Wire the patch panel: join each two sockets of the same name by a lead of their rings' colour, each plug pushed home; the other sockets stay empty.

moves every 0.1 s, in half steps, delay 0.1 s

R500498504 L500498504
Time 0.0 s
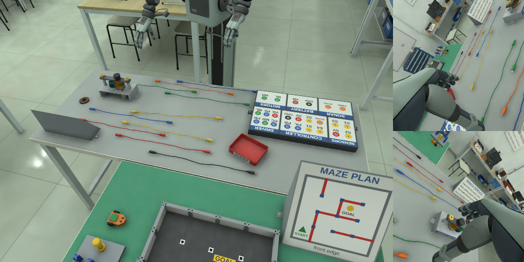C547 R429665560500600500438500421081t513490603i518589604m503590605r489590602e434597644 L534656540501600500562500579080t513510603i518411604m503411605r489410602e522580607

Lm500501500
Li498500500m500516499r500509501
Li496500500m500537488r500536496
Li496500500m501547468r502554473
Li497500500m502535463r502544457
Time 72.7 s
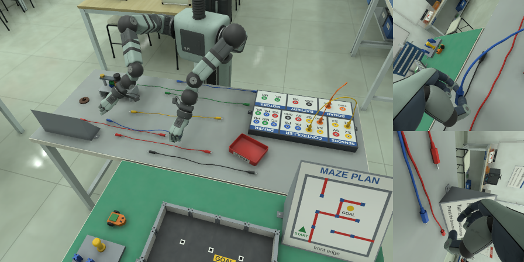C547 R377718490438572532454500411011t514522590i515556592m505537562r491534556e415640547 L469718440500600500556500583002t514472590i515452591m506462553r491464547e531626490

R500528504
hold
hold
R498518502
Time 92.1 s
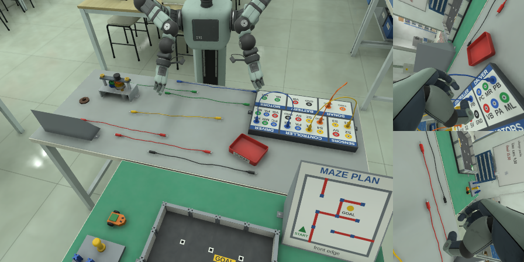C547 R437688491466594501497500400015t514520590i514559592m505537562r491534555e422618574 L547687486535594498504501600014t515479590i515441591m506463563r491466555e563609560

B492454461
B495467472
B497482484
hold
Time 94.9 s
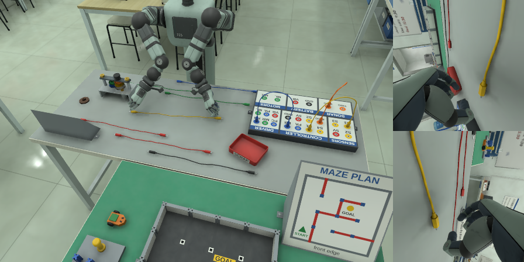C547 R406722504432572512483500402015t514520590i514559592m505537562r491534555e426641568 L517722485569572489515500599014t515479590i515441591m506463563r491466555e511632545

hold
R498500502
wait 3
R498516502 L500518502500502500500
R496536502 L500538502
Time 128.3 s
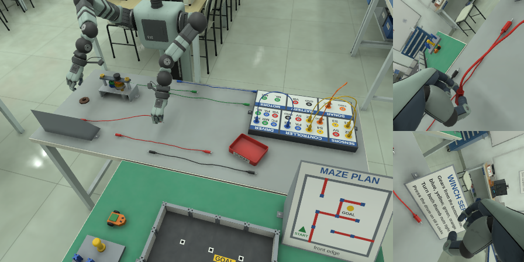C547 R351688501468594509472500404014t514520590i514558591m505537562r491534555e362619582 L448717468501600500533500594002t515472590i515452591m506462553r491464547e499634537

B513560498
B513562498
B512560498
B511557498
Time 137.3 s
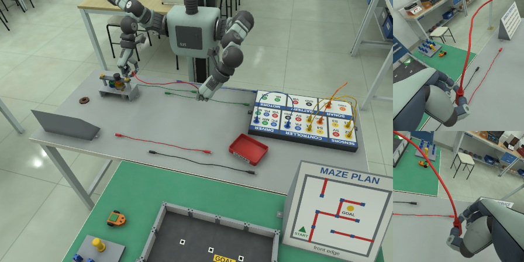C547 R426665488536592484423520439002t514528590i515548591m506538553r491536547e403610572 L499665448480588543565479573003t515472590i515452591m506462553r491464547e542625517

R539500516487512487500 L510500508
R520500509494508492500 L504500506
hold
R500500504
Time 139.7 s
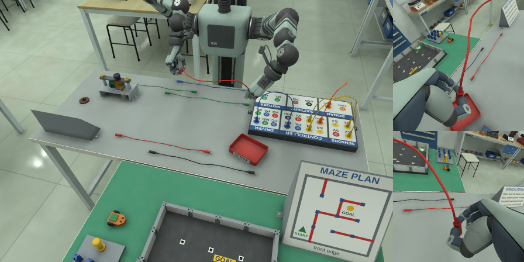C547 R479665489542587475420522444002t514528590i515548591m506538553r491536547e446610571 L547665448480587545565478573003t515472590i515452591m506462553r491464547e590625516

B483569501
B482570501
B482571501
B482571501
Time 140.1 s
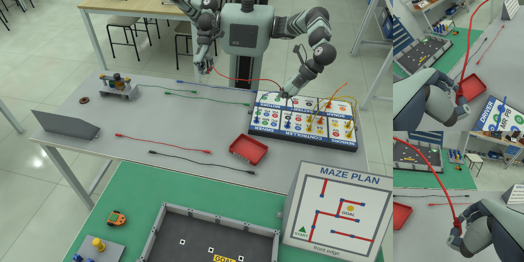C547 R513666487542587475421522443002t514528590i515548591m506538553r491536547e484610569 L581666447479587545565478573003t515472590i515452591m506462553r491464547e628625515

B482569501
B483567502
B483565502
B484563501
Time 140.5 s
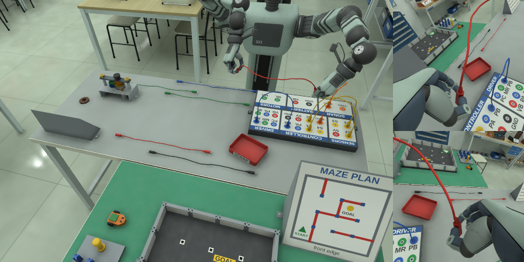C547 R540665486542587475421522443002t514528590i515548591m506538553r491536547e506610568 L608666446479587545565478573003t515472590i515452591m506462553r491464547e651625514

B485559500
B486555501
L496498504 B487550501
B489545501
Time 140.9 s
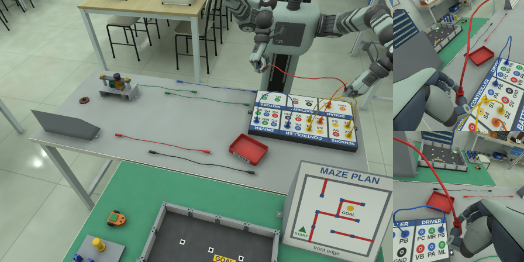C547 R569665485542587475421522443002t514528590i515548591m506538553r491536547e538610567 L638666445479587545564478573003t515472590i515452591m506462553r491464547e682625514

B490540500
B492534501
B493528501
B495521501
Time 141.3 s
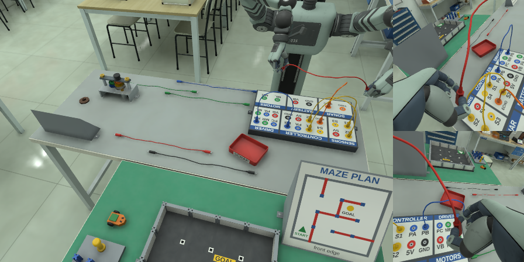C547 R584665484542587475421522443002t514528590i515548591m506538553r491536547e550610567 L653666445479587545564478573003t515472590i515452591m506462553r491464547e695625513

B496515500
B498508500
hold
hold
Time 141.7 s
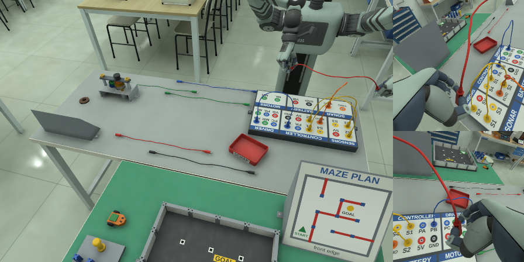C547 R592665484542587475421522443002t514528590i515548591m506538553r491536547e557610566 L660666444479587545564478574003t515472590i515452591m506462553r491464547e702625513

hold
hold
hold
hold
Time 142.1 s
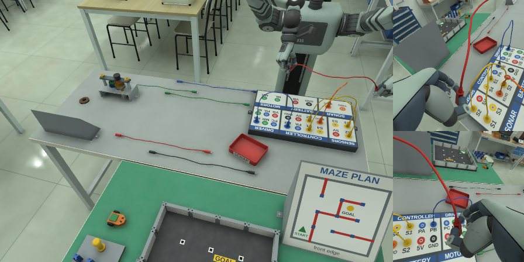C547 R591666484543587475421522443002t514528590i515548591m506538553r491536547e557610566 L659666444479587545564478573003t515472590i515452591m506462553r491464547e702625513

hold
hold
hold
R520498489494502496500 L480498507502500504500
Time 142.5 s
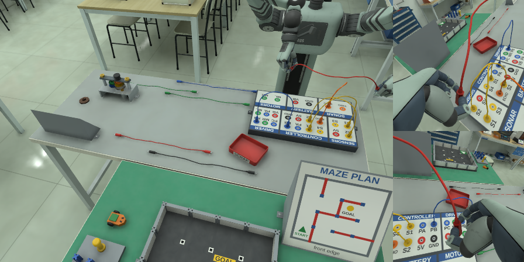C547 R591665484542587475421522443002t514528590i515548591m506538553r491536547e557610566 L660665444479587545564478574003t515472590i515452591m506462553r491464547e702625513

R541500474488506494500 L460500508504500510500
R560504459484510491500 L442504508509500514500
R570512453480512489500 L434512509511500518500
R562538459473512487500 L440536510513500521500
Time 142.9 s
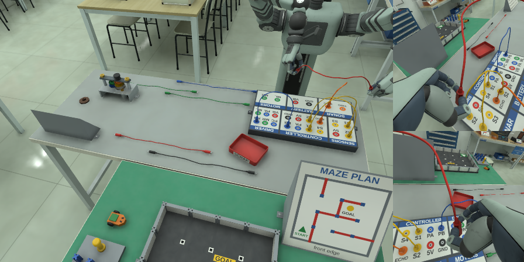C547 R601666477545582465419521445002t514528590i515548591m506538553r491536547e564611560 L651666446473583548566479573003t515472590i515452591m506462553r491464547e700628511

R547562472471512487500 L456562508515500523500t501492496
R525582487473512487500t501507497i501492496 L476584505515500523500
R510594496476512489500t501506498i501493497 L490596504515500523500t500493497
R502598502476512491500e500556454 L498598504515500523500
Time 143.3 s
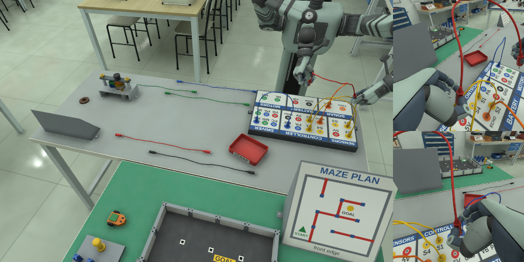C547 R609680471547570447416518448002t514528590i515548591m506538553r491536547e566619551 L642680447460572557569482570002t515472590i515452591m506462553r491464547e705641506

R502598504478510493500 L498598504513500523500t501492497i502508496
R502598502478508499500 L498600502507500524500
R500596502478506505500 L498596502499500522500
R500586502480502511500 L500586504491500520500
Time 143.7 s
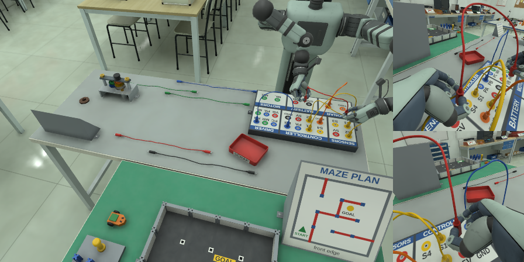C547 R609700470545559433413512452003t515528590i515548591m506538553r491536547e571631541 L642701447450560562572489569002t515472590i517452591m506462553r491464547e708658503

R500570502485500515500 L500570504487500519500
R498548504491500514500 L498550504489500514500
R498532504494502512500 L498532504490500508500
R498516502496502506500 L498514504
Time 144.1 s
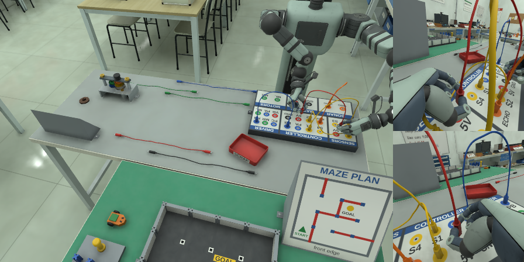C547 R610713470540557428413500451003t515528590i515548591m506538553r491536547e577639536 L642714447443558559572501569002t515472590i517452591m506462553r491464547e710667503

hold
hold
R498498504
hold
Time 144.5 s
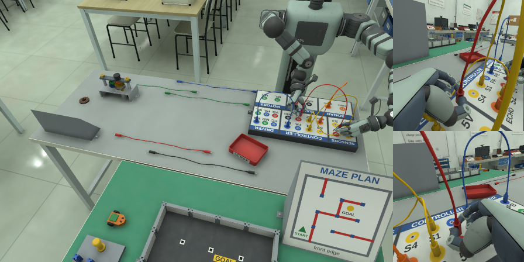C547 R609715470538557427412497452003t515528590i515548591m506538553r491536547e579641535 L642716447442558557572504569002t515472590i517452591m506462553r491464547e711669503

hold
hold
hold
hold
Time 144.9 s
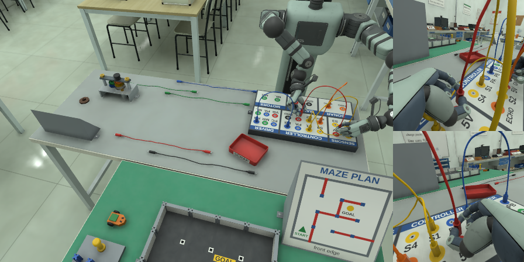C547 R609715470538557427412497452003t515528590i515548591m506538553r491536547e579641535 L642716447442558557572504569002t515472590i517452591m506462553r491464547e711669503

hold
hold
hold
hold
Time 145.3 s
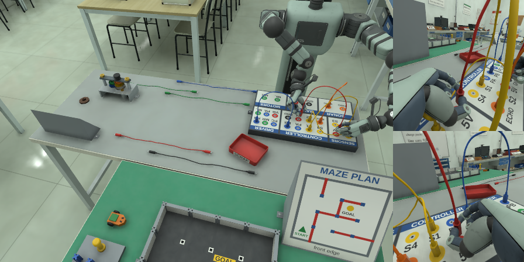C547 R609715470538557427412497452003t515528590i515548591m506538553r491536547e579641535 L642716447442558557572504569002t515472590i517452591m506462553r491464547e711669503

hold
hold
R503506516500500502500
R505514528
R505510524500498502500
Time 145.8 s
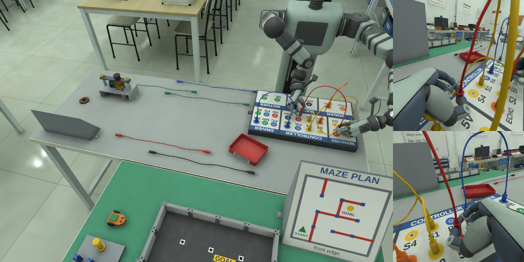C547 R610716472537557427412496452003t515528590i515548591m506538553r491536547e580641535 L642716447442558557572504569002t515472590i517452591m506462553r491464547e711669503

R500502510
R494498498
R494500490
R494498488
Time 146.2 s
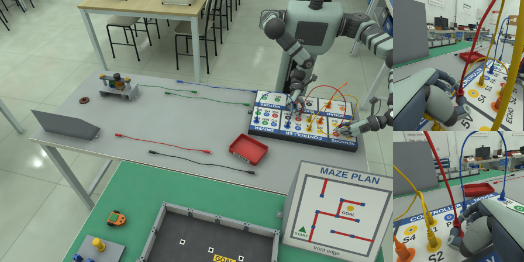C547 R610717473537558427413496451003t515528590i515548591m506538553r491536547e580642534 L642716447442558557572504569002t515472590i517452591m506462553r491464547e711669503

R494498488
hold
hold
hold
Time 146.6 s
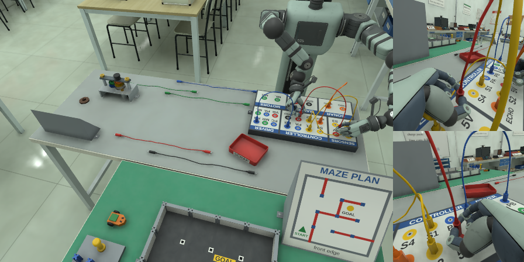C547 R609717470538558427413496451003t515528590i515548591m506538553r491536547e579642534 L642716447442558557572504569002t515472590i517452591m506462553r491464547e711669503

hold
R498500502500502500500 L500508504502500492500
L502518502503500484500
R498504502 L500516502
R498506502 L498510504
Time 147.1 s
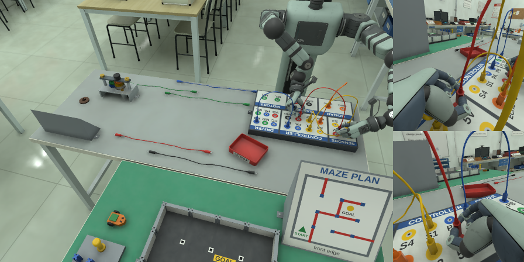C547 R608718470537558427412496452003t515528590i515548591m506538553r491536547e580642534 L642719447447561558573498569002t515472590i517452591m506462553r491464547e708668503

R498508504 L500510504
R500510504 L500512504
R500512502 L498512504
R500514502 L498514504t501490496i500510495
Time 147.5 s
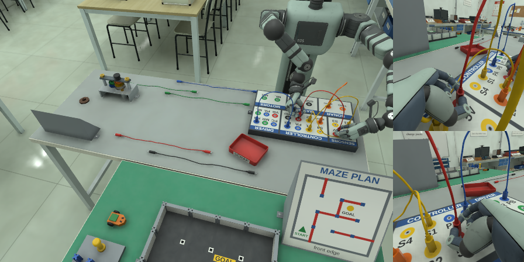C547 R609719470537557427412495452003t515528590i515548591m506538553r491536547e580644534 L642721447447562558573498569002t515472590i517452591m506462553r491464547e708669503

Rt500509496i502492495 L498512504t501488494i501511493
Rt500510495i502491494 Lt501486493i502513492
R500504502t500512495i502489493 Lt501485492i503515490
Rt500513494i502488492 Lt502483491i504516489
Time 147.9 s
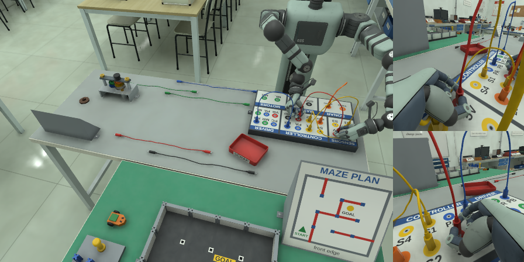C547 R608721470537557427412495452002t516528590i516548591m506538553r491536547e580645533 L642722447447562558573498569002t515472590i515452592m506462553r491464547e707670503

Rt500515493i502486491 Li504517489
Rt500515492i502485490
hold
hold
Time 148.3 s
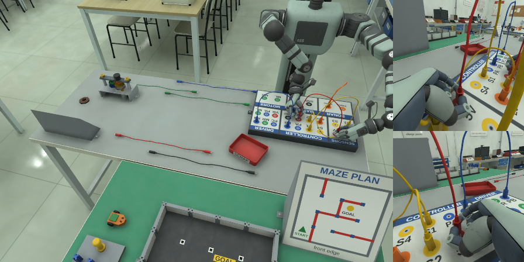C547 R608721470537557427412495452002t516529590i516548591m506538553r491536547e580645533 L642722447447562558573498569002t515471590i515452592m506462553r491464547e707670503

hold
hold
hold
R500504504500500502500 L500506506500500498500
R502508504498500508500 L502506508490498498500
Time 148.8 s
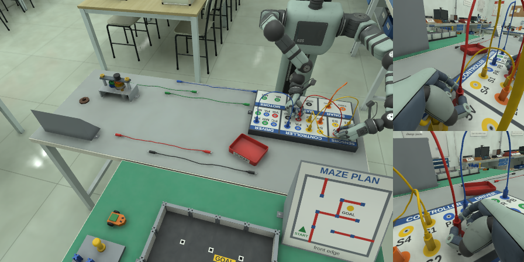C547 R608721470537557427412495452002t516529590i516548591m506538553r491536547e580645533 L642722447447562558573498569002t515471590i515452592m506462553r491464547e707670503

R504514506499500516500 L502510508480498499500
R504516506505502516500 L504512506478500495500
R502514504513502513500 L504514504484500489500
R498514504518502511500 L502516504485498485500
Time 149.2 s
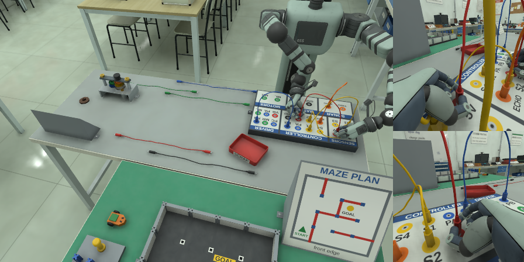C547 R609722470531560427413488453002t516529589i516548591m506538553r491536547e584647532 L642722447448569550572505569001t516471590i515452592m506462553r491464547e712667503

R498516504522502511500 L502518504487498485500
R500516506525504513500 L504522504498498494500
R500518506524504511500 L506526502508500504500
R500522506510500504500t497514493i503485489 L506528502510500506500
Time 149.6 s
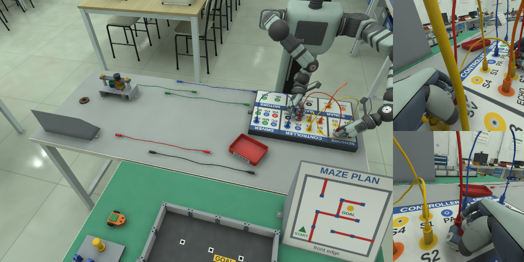C547 R608723470525572435413487453001t519529589i516548591m506538553r491536547e586645533 L642723447452577543572506569001t518470589i515451592m506462553r491464547e713664503

R500526506496498496500 L504528504
R500528506494498494500t498514493i503485491
R500528506
hold
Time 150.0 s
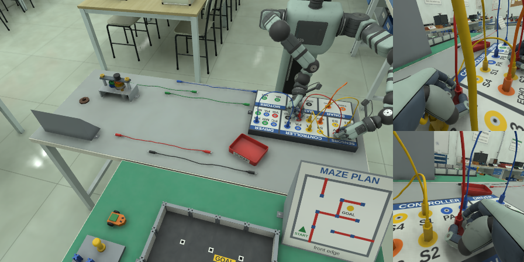C547 R608725470525572435413487453001t519530589i515549591m506538553r491536547e586646532 L642724447450574546572506569001t518470589i515451593m506462553r491464547e712667503

R500520506
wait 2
R500508506t499507497i502492496 L504510504t499486493i504516489m500501501r500500501
R500498506t499500500i500499500 L504500504t497493497i502508494m500501504r500501504
R500496506t500499500i500501500 L502498504t496502501i500499498m500500505r500502506
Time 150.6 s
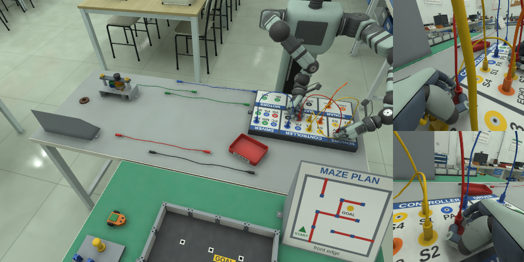C547 R608725471525572435413487453001t520530589i515549591m506538553r491536547e586646532 L642724447450574546572506569001t518470589i515451593m506462553r491464547e712666503

Ri499500500 L502496504t496502502i500498499m500501507r500500506
R498492508 L504486502496500496500t496506502i499495500m499501506r500501505
R494486512t500499500i500500499 L504472500490500490500t497510501i499491499r500501504
R491472522t500495501i500503499 L508454498481498483500t498511501i499492499
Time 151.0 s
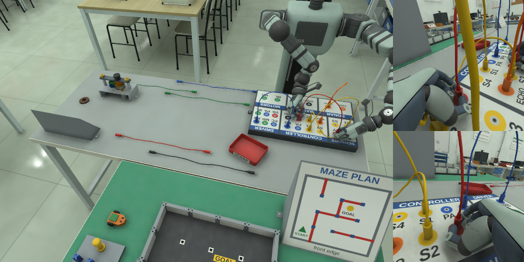C547 R608724471525573436413488452003t520529589i515551592m506538553r491536547e586645533 L643724447452574546572504569004t515473591i515448592m506464560r491465554e713664504

R489460530t497491501i499508499m500499504r500499503e503458514 L510444496477498477500t499506500i499496500r500500501e508440508
R487458531t496493501i499508500m500500505r500498505e513444519 L512438492475496473500t501500499
R489462526502500502500t496496500i499505500m500500505r500498506e513448519 L512440492475494473500t501498499
R489468520t497499500i500501500m500500505r500499505e501460518 L508438494475490473500i500501500
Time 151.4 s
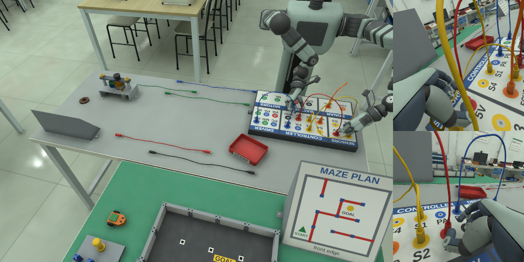C547 R607717476525572436413488452013t517522590i514557591m506537556r492535549e586636536 L645714444463587533572504569016t513481591i514441592m505464562r491466556e715652505

R491472514504498502500m500499504r500500504 L504432498477484475500
R490478510504496502500m500499504 L500426502479480475500
R492480506504496502500 L498424502481478475500
R494482504506496502500 L498426504485478475500
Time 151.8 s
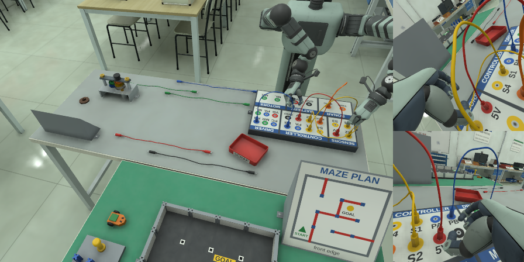C547 R605711479525575438414488450014t515521590i514558591m506536562r492534555e584628540 L647698442479597512563504577014t514480590i514442592m505464562r491466556e715633511

R492478502508494504500 L498426504485476475500
R488468502512492508500 L502426506485476473500
R486454503516488509500 L504430508487478473500
R482438503520484511500 L506438512489480476500
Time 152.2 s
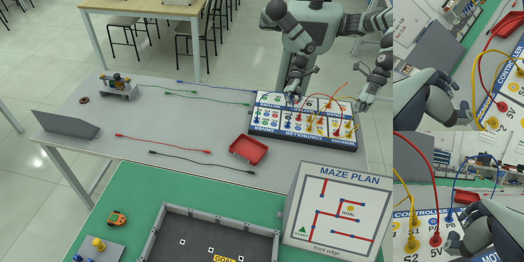C547 R603705479525580445417489446014t515521590i514558591m506536562r492534555e578622545 L648683442496600499550503587014t514480590i514442592m505464562r491466556e707620517

R478428501525482515500 L511450516491482478500
R478424501525480517500 L515464515493486482500
R478422501525478519500 L517474515495488486500e482484511
R478424501525478521500 L517482513498490488500
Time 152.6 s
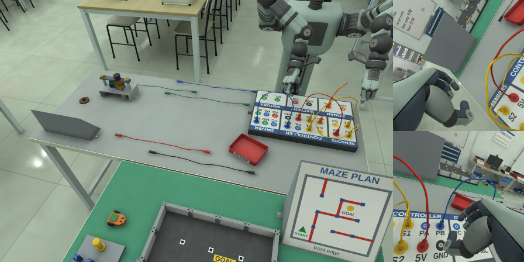C547 R599693480523589461424491435014t515521590i514558591m506536562r492534555e571614553 L651674444510599493540502591014t514480590i514442592m505464562r491466556e702614521

R476428501525478521500 L515484513498492490500
R468440501523478521500 L512486511498494492500
R458452502521478523500 L510488512498496494500
R446468502521478525500 L506490510498496494500
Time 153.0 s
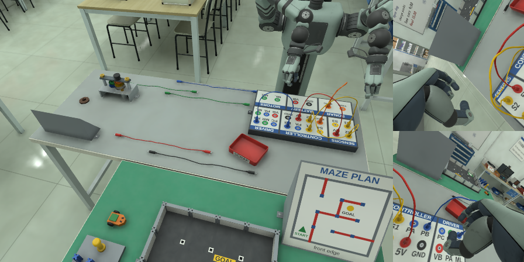C547 R593679480514597480437494423014t515521590i514558591m506536562r492534555e569608561 L654670446517598492535501594014t514480590i514442592m505464562r491466556e700612524

R436482503519478525500 L506494508500496494500
R430492503517478525500 L506498508500496496500
R428500503517480525500e484506499 L508498510498496496500
R430510503517480525500 L512498511498496494500
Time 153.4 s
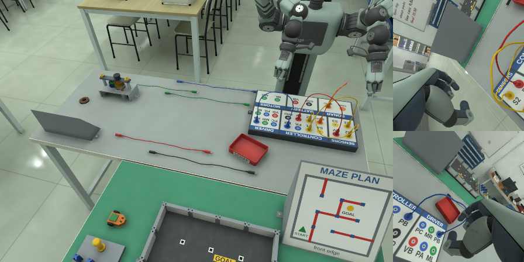C547 R580674481499600496451496413014t515521590i514558591m506536562r492534555e568606565 L656669447521598492532501595014t514480590i514442592m505464562r491466556e700610525

R434520503515478527500 L517498515498494492500
R436530503513476527500 L523500519498492488500
R442538502511478528500 L525500523498490488500
R454536504509482524500 L523498521498490488500
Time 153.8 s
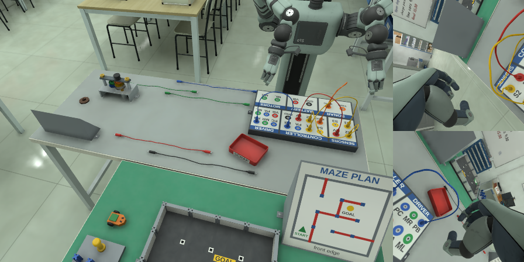C547 R564679482477597506468499405014t515521590i514558591m506536562r492534555e564609563 L660669451528596491527501596014t514480590i514442592m505464562r491466556e699608528

R470526503507488518500 L519498517500492490500
R486514503502494508500
R496504502
R500498502500500500500
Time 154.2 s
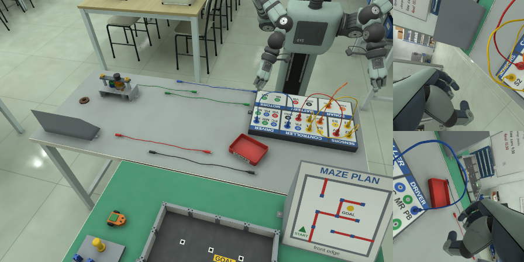C547 R558684482467594508476500403014t515521590i514558591m506536562r492534555e564610562 L663669453533594492523500597014t514480590i514442592m505464562r491466556e699607529

hold
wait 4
R502500502 L502500502
hold
hold
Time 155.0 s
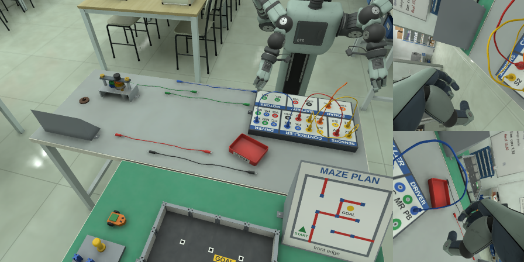C547 R558684482467594508476500403014t515521590i514558591m506536562r492534555e564610562 L664669453533594492523500597014t514480590i514442592m505464562r491466556e699607529

hold
hold
B499497500
B498492500
B497486500
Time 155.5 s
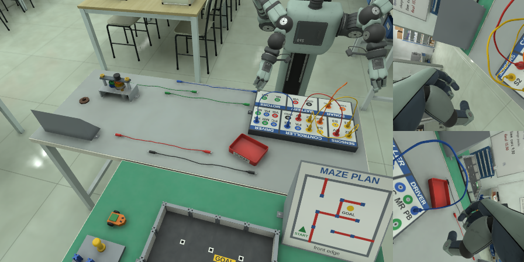C547 R558684482467594508476500403014t515521590i514558591m506536562r492534555e563610562 L663669453533594492523500597014t514480590i514442592m505464562r491466556e698607529

B497480500
B495474500
B494468501
B493463501
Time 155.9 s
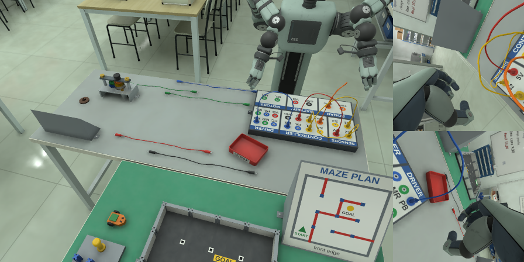C547 R548684487467594508476500403014t515521590i514558591m506536562r492534555e553610568 L653669458533594492523500597014t514480590i514442592m505464562r491466556e688607534

B492458501
B491454500
B490449500
B489445500
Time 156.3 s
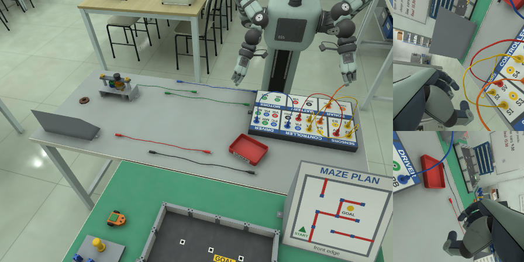C547 R531684496467594508476500403014t515521590i514558591m506536562r492534555e536610576 L636669467533594492523500597014t514480590i514442592m505464562r491466556e671607543

B488441501
B488438501
B488435501
B487432500
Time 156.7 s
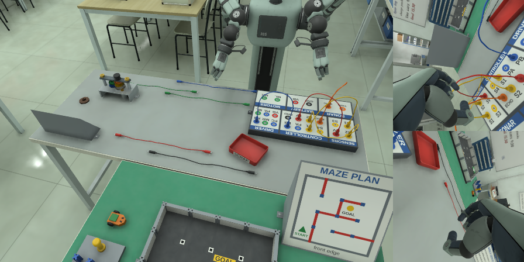C547 R511684506467594508476500403014t515521590i514558591m506536562r492534555e519610585 L616669477533594492523500597014t514480590i514442592m505464562r491466556e654607551

B486429500
B486428501
B486427501
B485426501
